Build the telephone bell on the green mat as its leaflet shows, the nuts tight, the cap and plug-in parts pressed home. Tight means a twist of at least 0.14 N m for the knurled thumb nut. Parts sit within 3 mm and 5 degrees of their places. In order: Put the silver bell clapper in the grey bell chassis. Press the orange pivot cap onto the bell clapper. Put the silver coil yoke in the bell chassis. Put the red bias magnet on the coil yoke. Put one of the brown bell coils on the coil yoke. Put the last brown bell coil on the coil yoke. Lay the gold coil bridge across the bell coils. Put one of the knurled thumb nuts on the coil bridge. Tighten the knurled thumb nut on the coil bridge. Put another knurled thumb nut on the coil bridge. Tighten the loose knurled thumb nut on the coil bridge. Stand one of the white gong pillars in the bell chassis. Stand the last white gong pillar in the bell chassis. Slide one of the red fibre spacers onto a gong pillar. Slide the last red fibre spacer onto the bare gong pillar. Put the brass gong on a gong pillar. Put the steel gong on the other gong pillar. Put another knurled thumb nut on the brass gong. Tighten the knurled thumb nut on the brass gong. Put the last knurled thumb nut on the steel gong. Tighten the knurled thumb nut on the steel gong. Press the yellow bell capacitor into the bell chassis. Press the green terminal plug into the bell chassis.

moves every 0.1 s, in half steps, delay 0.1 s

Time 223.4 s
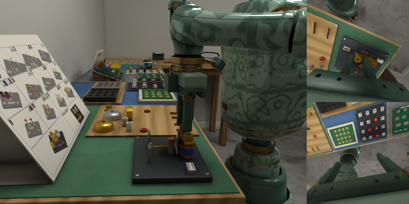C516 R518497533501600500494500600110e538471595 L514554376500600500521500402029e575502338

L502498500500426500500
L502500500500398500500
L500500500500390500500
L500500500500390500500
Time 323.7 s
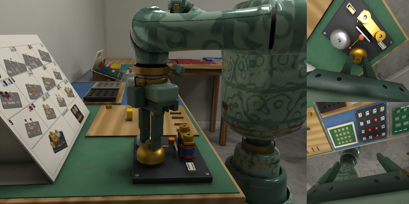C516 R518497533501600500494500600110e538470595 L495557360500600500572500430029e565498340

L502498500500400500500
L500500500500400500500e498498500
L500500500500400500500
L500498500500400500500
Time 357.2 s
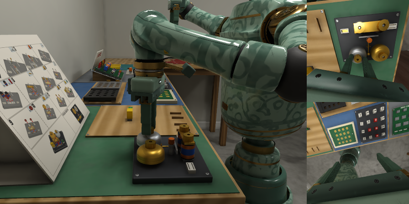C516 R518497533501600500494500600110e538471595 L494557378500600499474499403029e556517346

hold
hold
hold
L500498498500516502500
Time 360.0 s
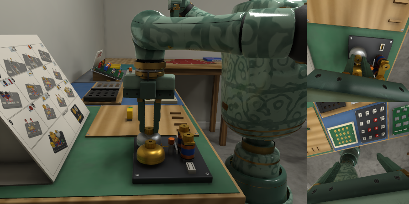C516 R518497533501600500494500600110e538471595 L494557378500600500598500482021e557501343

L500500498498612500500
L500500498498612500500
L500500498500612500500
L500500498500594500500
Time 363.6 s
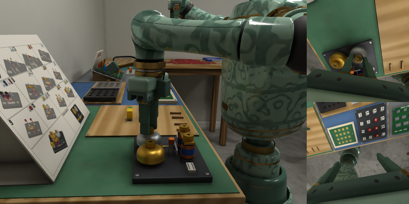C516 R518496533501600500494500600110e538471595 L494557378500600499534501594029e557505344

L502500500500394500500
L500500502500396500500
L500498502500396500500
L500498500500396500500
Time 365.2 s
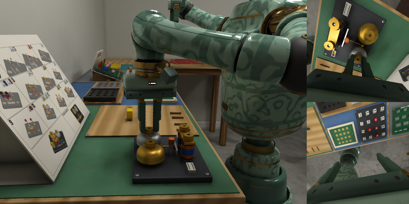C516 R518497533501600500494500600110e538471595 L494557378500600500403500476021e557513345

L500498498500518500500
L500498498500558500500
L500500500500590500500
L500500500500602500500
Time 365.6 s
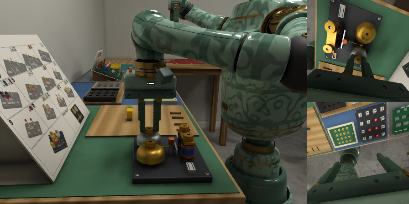C516 R518497533501600500494500600110e538471595 L494557378500600500400500495021e557512345

L500500500500602500500
L500500500500602500500
L500500498500602500500
L500500498500602502500
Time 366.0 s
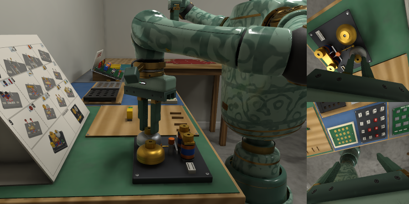C516 R518497533501600500494500600110e538471595 L494557378500600500431501573021e557508344

L500500498500602502500
L500500500500600500500
L500500500500600500500
L500500498500602500500
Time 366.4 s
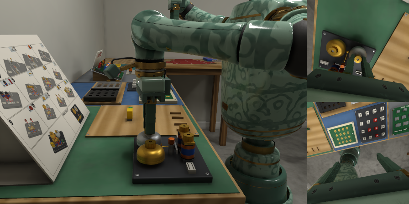C516 R518497533501600500494500600110e538471595 L494557378500600499491501600021e557506344

L500500498500602500500
L500500498500602500500
L500500498500602500500
L500500498500602500500
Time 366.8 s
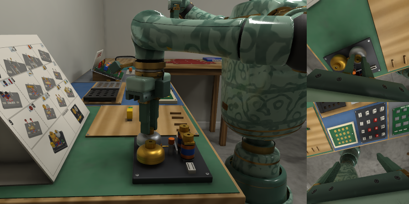C516 R518497533501600500494500600110e538471595 L494557378500600499570500572021e557503343

L500500498500602500500
L500500498500600500500
L500500498500600500500
L500500498500602500500
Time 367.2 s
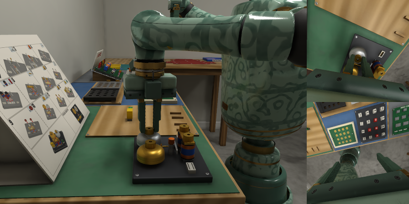C516 R518497533501600500494500600110e538471595 L494557378500600499600500504021e557501343

L500500498500596500500
L500500498500580500500
L500500498500562500500
L500500498500546500500
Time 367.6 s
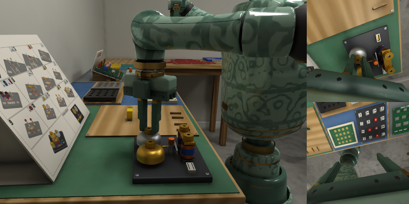C516 R518497533501600500494500600110e538471595 L494557378500600500581500442021e557500343

L498500498500534500500
L498500498500526500500
L498498498500522500500
L498498498500520500500
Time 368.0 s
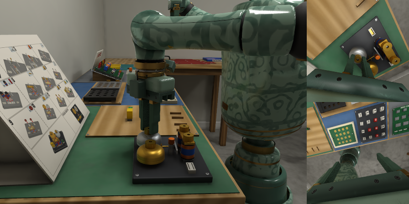C516 R518496533501600500494500600110e538471595 L494557378500600500566500425021e557500343

L498498498498516500500
hold
hold
L498500498500508502500
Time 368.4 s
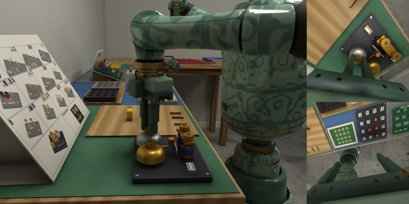C516 R518496533501600500494500600110e538471595 L494557378501600500557499418021e557499343

L498500498500518502500
hold
L500498500498504500500
hold
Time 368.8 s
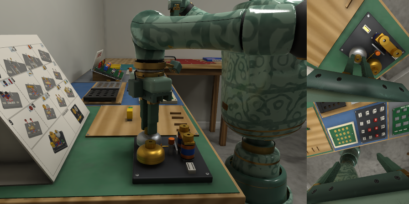C516 R518496533501600500494500600110e538471595 L494557378500600500550500414020e557499343

hold
L500500500500510500500
L500500500500518500500
L500500500500514500500
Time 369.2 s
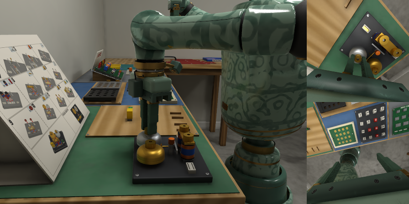C516 R518496533501600500494500600110e538471595 L494557378500600499546500411020e557499343

hold
hold
L502498500500512500500
L502498500500520500500
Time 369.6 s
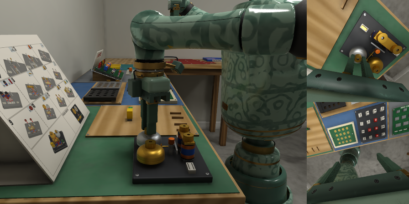C516 R518497533501600500494500600110e538471595 L494557378500600499542499409020e557499343

L500498500500514500500
hold
hold
hold
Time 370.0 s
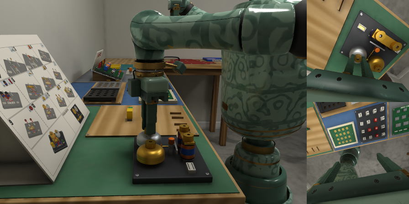C516 R518497533501600500494500600110e538471595 L494557378500600500535500406020e557499343

L502500500500502500510
L502500500500502500509
hold
hold
L500490502
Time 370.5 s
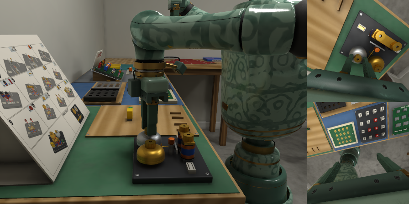C516 R518497533501600500494500600110e538471595 L494557378500600500534500406029e557499343

L500476502500498500500
L496472517500488500500
L489480538500474500500
L480488561500458500500
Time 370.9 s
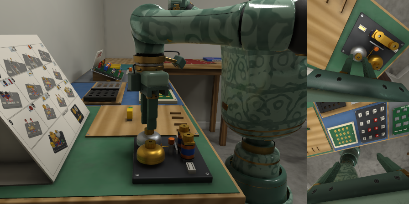C516 R518496533501600500494500600110e538471595 L493553380500600500540500409029e554498344

L473494583500442500500
L469498595500432500500
L470500599500428500500
L470500599500428502500
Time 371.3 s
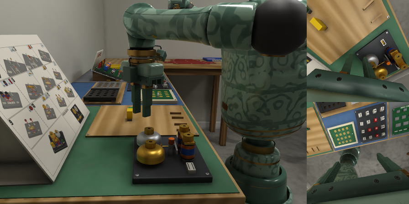C516 R518497533501600500494500600110e538471595 L487552399500600499576499435029e540500354

L470500599500430502500
L471502597502430502500
L473510593502432502500
L476518576500444500500
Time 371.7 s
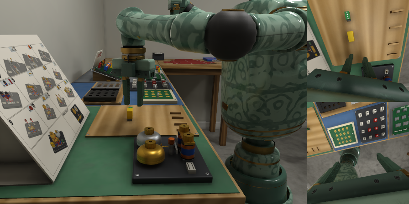C516 R518497533501600500494500600110e538471595 L481552420500600499598500482029e526504368

L485522549500464500500
L493520525500480502500
L497512510500490502500
L499506504
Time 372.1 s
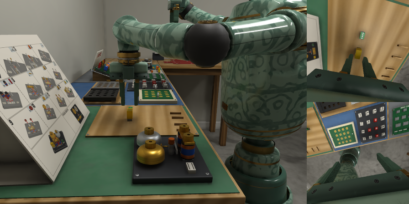C516 R518497533501600500494500600110e538471595 L478556429500600499600500506029e523507374

hold
hold
hold
hold
hold
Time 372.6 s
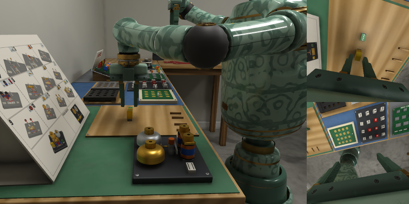C516 R518497533501600500494500600110e538471595 L477557430500600499600500508029e522507374

L502506500502502500500
L502516500502504500500
L502524500
L502528500
L502522500
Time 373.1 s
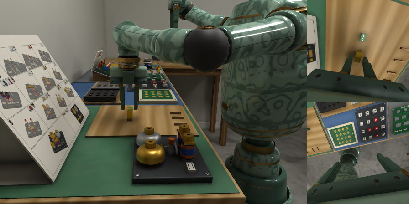C516 R518497533501600500494500600110e538471595 L477561430500600500600500506029e523510374

L500512500
hold
hold
L502500500500500500471
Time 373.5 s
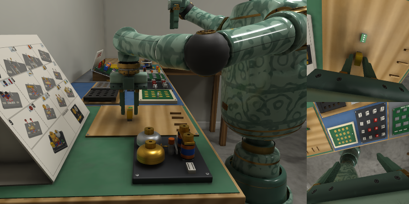C516 R518497533501600500494500600110e538471595 L477564430500600500600500506029e523511374

hold
hold
hold
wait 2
L502486500
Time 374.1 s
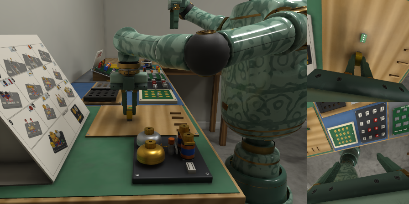C516 R518497533501600500494500600110e538471595 L478564430500600500600500506017e523511374

L503470495
L509450480
L519436463
L530432441
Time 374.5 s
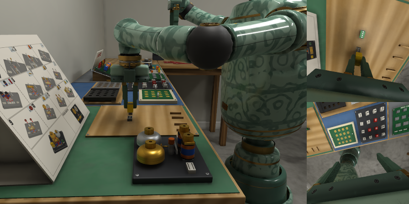C516 R518497533501600500494500600110e538471595 L479556427500600500600500506017e524507372

L538438426
L543456417
L542476415
L542490413
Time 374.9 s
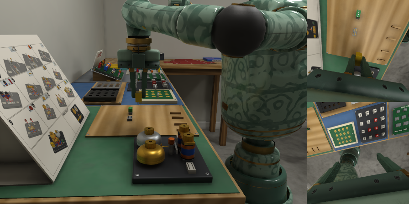C516 R518497533501600500494500600110e538471595 L488544409500600500600500506017e537499356

L544498413
L544500413
L542500415
L541500415498500500500
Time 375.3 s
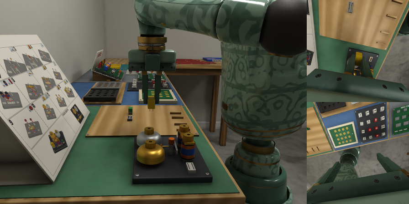C516 R518497533501600500494500600110e538471595 L496544392500600500600500506017e549498347

L542498413
L542498413
L542500415
L542500415
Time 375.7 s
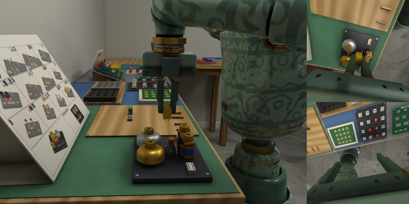C516 R518496533501600500494500600110e538471595 L506544371500600500600500506017e570497339

L541502417
L538514426
L530528441
L519544461
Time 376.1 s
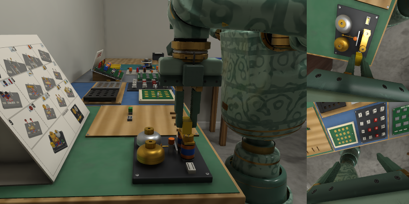C516 R518496533501600500494500600110e538471595 L513547357500600500600500506017e581497337

L509552480
L503542495
L502528500
L500514500
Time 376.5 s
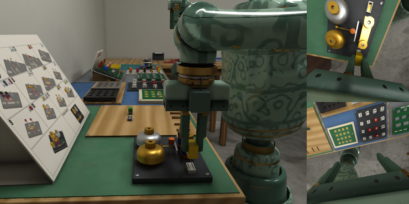C516 R518497533501600500494500600110e538471595 L515556353500600500600500506017e585498336

hold
hold
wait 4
L502502502
L502504502
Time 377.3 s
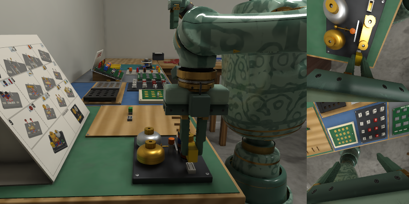C516 R518497533501600500494500600110e538471595 L515557353500600500600500506017e585498336

L502506500
L500508500
L500510500
L502512500
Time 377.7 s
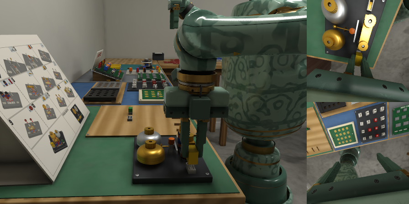C516 R518497533501600500494500600110e538471595 L515559353500600500600500506017e585498336

L502512500
L502512500
L502516500
L502520500
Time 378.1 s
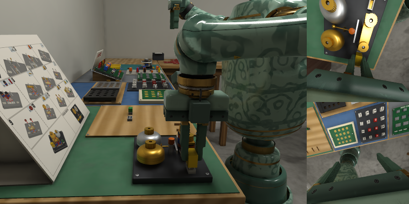C516 R518496533501600500494500600110e538471595 L515560353499600499600501506017e585498336

L502524500
L502524500
L502526500
L502530500
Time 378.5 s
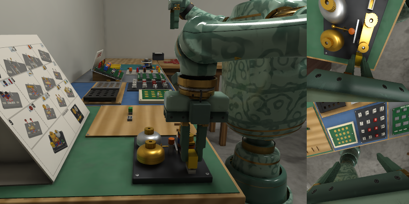C516 R518497533501600500494500600110e538471595 L515561353499600499600501506017e585498336

R497500496 L498502498500500500500
L500498498502500498500
hold
hold
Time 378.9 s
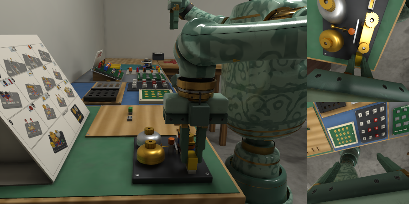C516 R518497533501600500494500600110e538471595 L515562353500600500600500506017e585498336

hold
hold
L500496500500500500510
L502496500500500500508
hold
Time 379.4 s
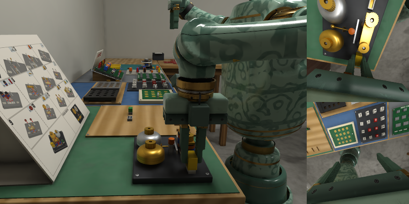C516 R518497533501600500494500600110e538471595 L515562353500600500600500506017e585498337

hold
hold
L500488500
L500472500
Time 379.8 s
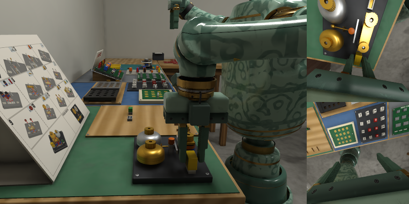C516 R518497533501600500494500600110e538471595 L515561353500600500600500506025e585498336

L500454502
L499440506
L493448521
L482468543
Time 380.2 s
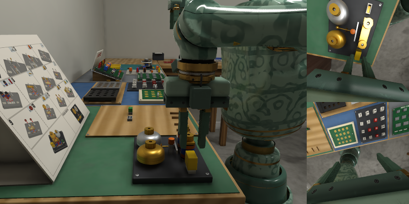C516 R518497533501600500494500600110e538471595 L515552353500600500600500506025e585497336

L471486567
L465496584
L463500594
L461500596
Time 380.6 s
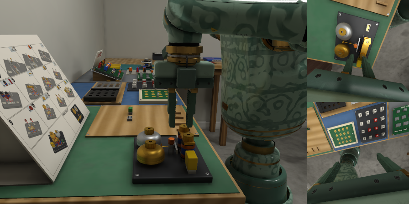C516 R518497533501600500494500600110e538471595 L508548369500600500600500506025e571499338

L461500594
L461500594e416502532
L461498596
L461498596
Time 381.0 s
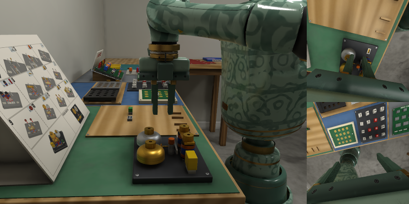C516 R518497533501600500494500600110e538471595 L500548390500600499600500506025e553500345

L461500594
L461500594
L461498594
L461498594
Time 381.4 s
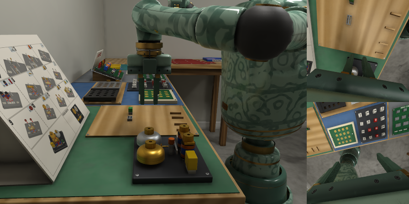C516 R518497533501600501494500600110e538471595 L491548411501600499600500506025e535501358

L461500594
L461500594500500502500
L461514592
L464532586
